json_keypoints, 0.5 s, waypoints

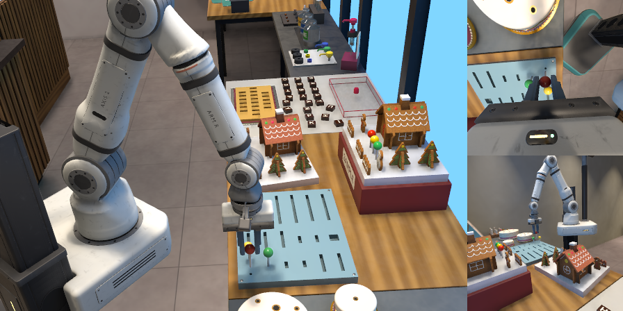R 213 -311 85, 0 0 -100, -65 76 0, 23. Base. Camera -428 -853 874, 63 56 -54, 64 -77 -6
{"arm": {"points": [212.9, -310.7, 204.9, 227.3, -327.3, 84.9, 199.2, -294.7, 84.8]}, "base": [0.0, 0.0, 0.000]}

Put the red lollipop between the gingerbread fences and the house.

{"arm": {"points": [274.1, -265.6, 275.7, 286.4, -279.6, 155.7, 261.2, -251.6, 155.7]}}
